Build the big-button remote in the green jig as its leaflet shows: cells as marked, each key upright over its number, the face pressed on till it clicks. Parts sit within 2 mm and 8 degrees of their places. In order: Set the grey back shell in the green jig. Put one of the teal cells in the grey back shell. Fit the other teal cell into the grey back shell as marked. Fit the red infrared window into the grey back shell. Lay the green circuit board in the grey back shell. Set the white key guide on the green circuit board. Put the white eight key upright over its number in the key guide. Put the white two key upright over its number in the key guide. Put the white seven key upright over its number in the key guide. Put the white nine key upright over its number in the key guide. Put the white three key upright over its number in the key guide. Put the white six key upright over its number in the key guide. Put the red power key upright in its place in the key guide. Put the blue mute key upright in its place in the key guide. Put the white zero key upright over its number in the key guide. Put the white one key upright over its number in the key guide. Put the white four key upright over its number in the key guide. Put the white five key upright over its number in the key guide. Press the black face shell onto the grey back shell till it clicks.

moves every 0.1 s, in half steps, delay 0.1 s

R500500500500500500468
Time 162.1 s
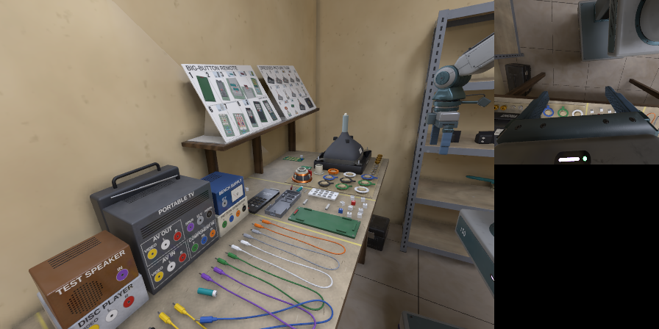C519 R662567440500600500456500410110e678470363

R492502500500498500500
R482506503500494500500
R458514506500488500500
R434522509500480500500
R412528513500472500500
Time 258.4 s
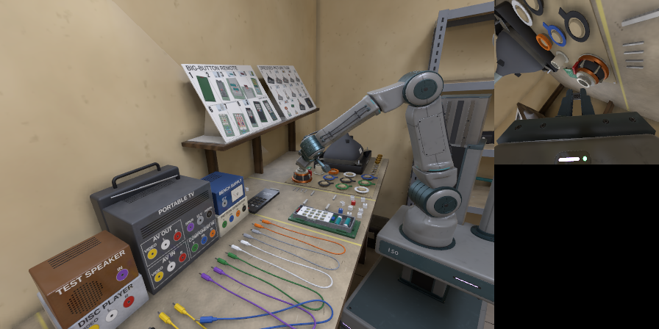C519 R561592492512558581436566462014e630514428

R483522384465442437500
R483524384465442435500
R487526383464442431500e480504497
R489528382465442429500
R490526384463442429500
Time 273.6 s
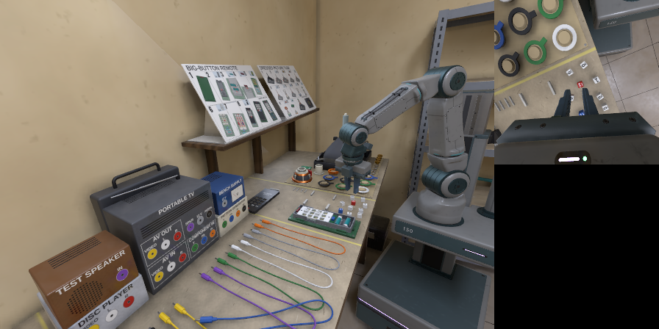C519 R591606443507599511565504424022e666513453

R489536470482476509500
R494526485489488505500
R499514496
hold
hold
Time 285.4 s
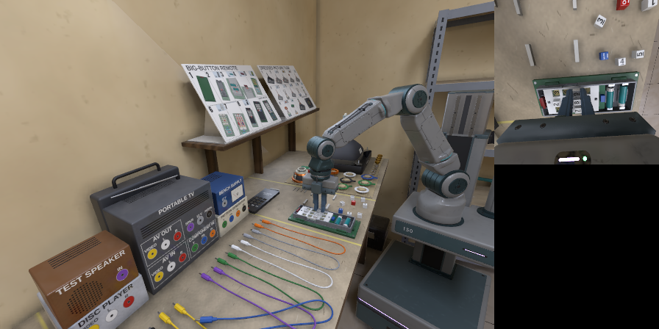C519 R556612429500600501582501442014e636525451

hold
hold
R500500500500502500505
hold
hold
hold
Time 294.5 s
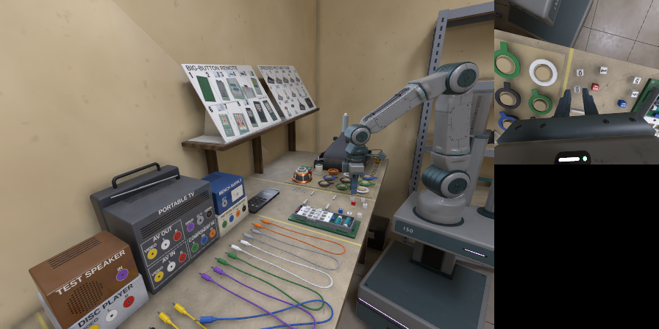C519 R598612456500600500467500406022e676511454

R502506501
hold
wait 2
R496504499500502500500
R491508496500506500500
R491512496499508498500
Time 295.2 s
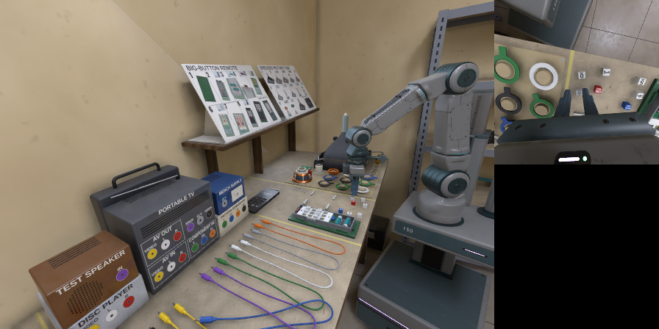C519 R598613456500600500466500406022e675512454

R493514496
R496516499500504500500
R498514499
R500508500
R500504500
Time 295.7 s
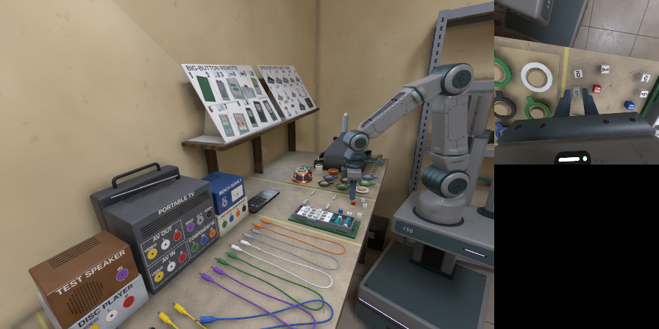C519 R597616456500600500462500408022e672512454

hold
R500500500
hold
R500498500500500500490
hold
R500500500
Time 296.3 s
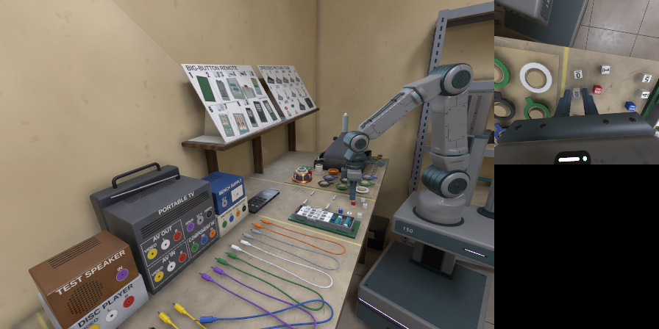C519 R597617456500600500462500408013e672512454

hold
R500498500
R500492500
R500484500
R500478500
R498474499
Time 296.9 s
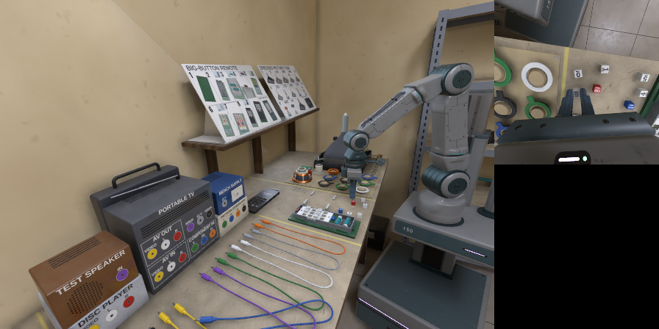C519 R597615456500600500462500408014e673512454

R498472499
R483470492500502500500
R463468481500504500500
R436472466500508500500
R417484457500512500500
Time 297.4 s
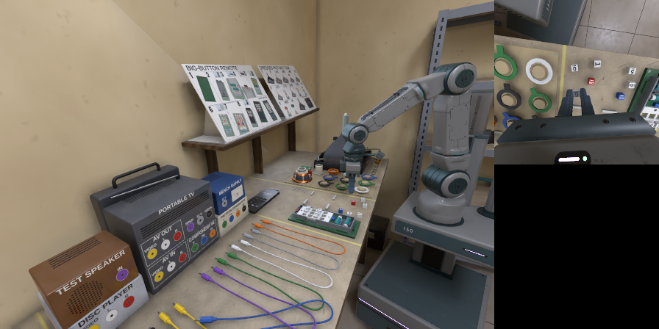C519 R592607453500600500460500408014e670512454

R405496452500514500500
R400502450500514500500
R400500448501514502500e410532490
R400500448499516502500
R405504452499516502500
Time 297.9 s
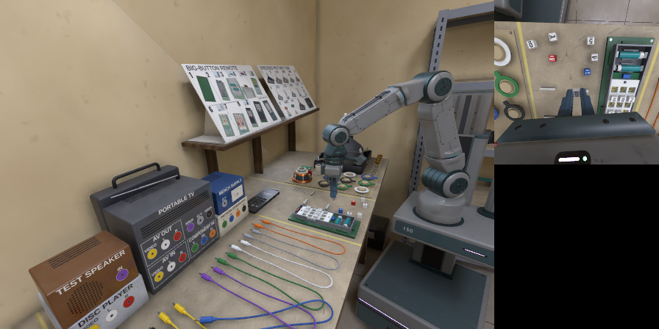C519 R568606441500600501450501414014e648519451

R412510454500512500500
R432516465500510500500
R458520479
R483516490
hold
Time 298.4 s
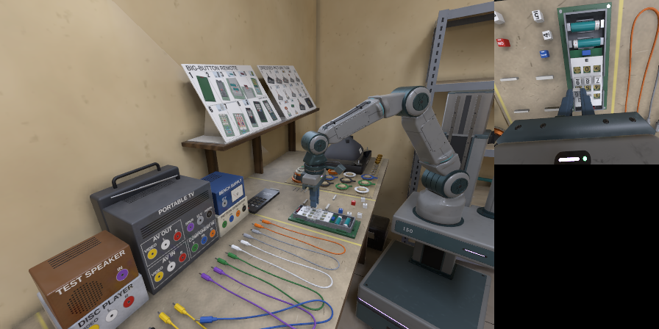C519 R551609433500600500442500419014e634527447

hold
hold
R502504501
R503510503
R502512501
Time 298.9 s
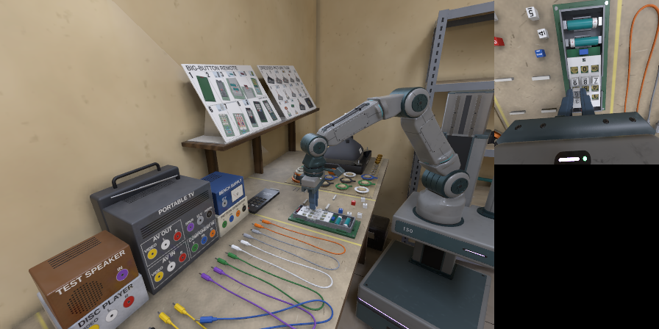C519 R551610433500600500442500418014e634527447

R500512500
R500510500
hold
hold
hold
R500500500500500500505
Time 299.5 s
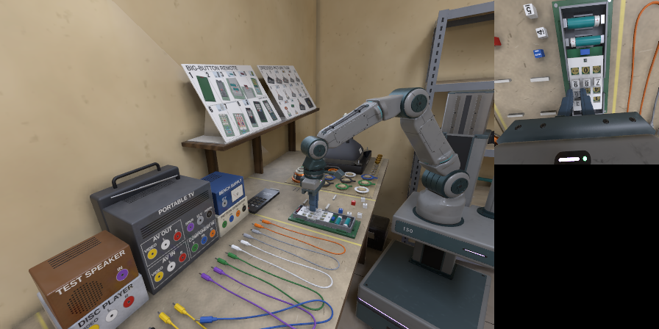C519 R551612433500600500442500418014e634527447

hold
hold
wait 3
R500492500
R502484501
R507480502
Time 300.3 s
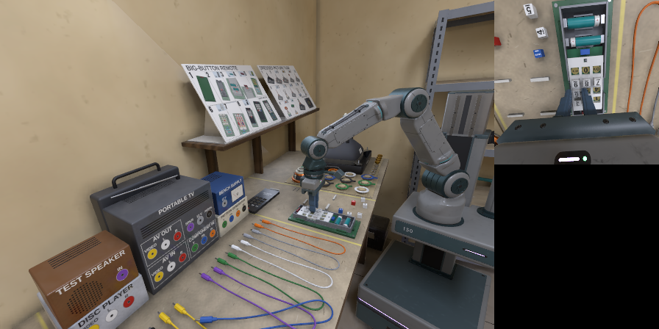C519 R551611433500600500442500419019e634527447

R519484507
R546488516
R576492524500500500503
R598494530
R608498536
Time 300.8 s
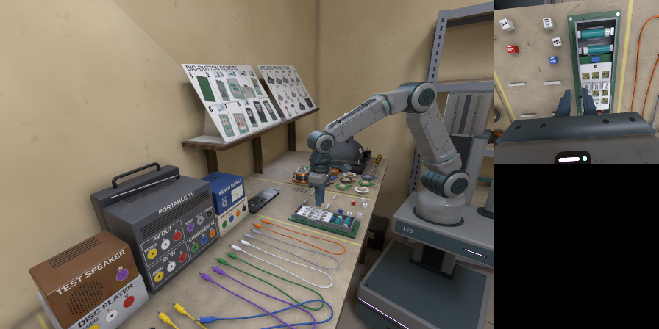C519 R562608436500600500442500418022e647520450

R613498538
R612500536
R604508535
R590514530
R562522520
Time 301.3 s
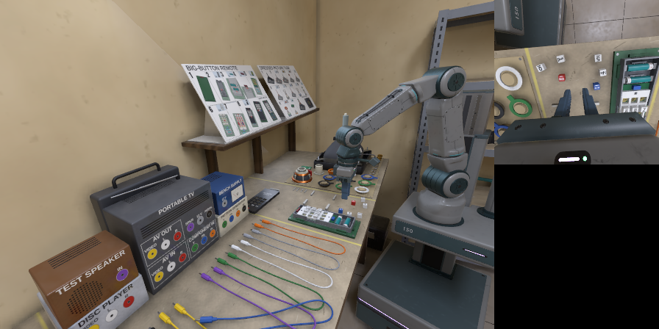C519 R589609445500600500442500418022e670512453

R534524509
R509518504
hold
R500500500
hold
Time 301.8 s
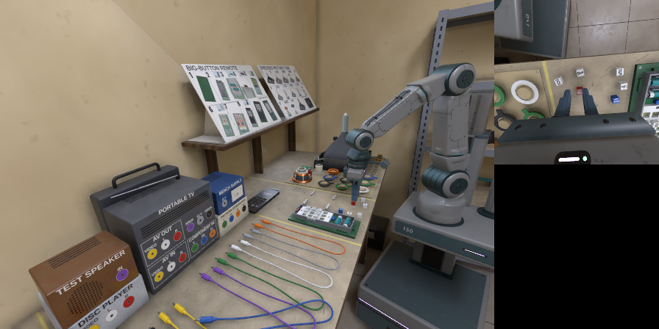C519 R595613447500600500442500418022e672512453

hold
R496502499500502500500
R491506498500504500500
R491512496500506500500
R491516496
R495516497
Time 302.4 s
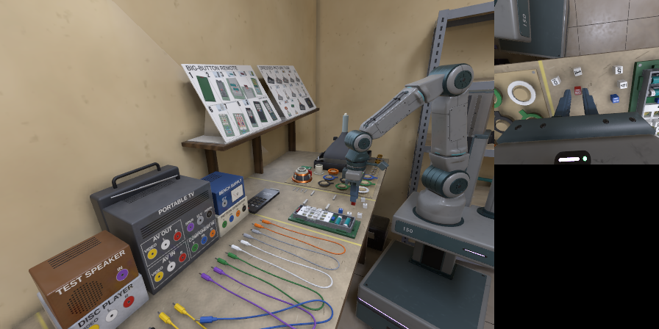C519 R594615446500600500440500420022e670512453

R498514499
hold
hold
hold
R500500500500502500491
hold
